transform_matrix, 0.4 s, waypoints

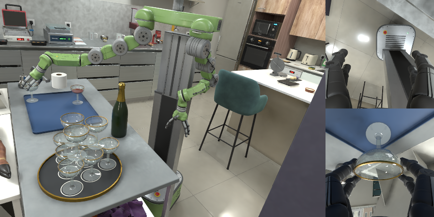R 507 -800 121, 23 -53 -82, 92 39 0, 81, tips 19 -51 147, 18 46 147, -18 47 147, -18 -49 147. L 133 186 5, 0 0 -100, 0 -100 0, 126, tips 18 74 147, 18 -74 147, -18 -74 147, -18 74 147. Base. Camera 1354 654 744, -82 -40 -42, -49 86 14
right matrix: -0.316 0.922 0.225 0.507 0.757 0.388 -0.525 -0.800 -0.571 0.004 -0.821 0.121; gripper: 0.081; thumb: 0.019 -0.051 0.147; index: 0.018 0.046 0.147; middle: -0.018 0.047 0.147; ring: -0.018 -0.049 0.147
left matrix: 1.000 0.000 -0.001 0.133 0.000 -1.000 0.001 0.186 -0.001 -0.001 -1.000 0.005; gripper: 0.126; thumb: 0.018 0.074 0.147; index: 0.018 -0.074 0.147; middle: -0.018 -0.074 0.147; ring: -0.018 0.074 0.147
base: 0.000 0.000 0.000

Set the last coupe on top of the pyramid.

right matrix: -0.316 0.921 0.226 0.510 0.756 0.388 -0.527 -0.794 -0.573 0.005 -0.819 0.189; gripper: 0.066; thumb: 0.019 -0.041 0.147; index: 0.018 0.027 0.145; middle: -0.018 0.026 0.145; ring: -0.018 -0.025 0.145
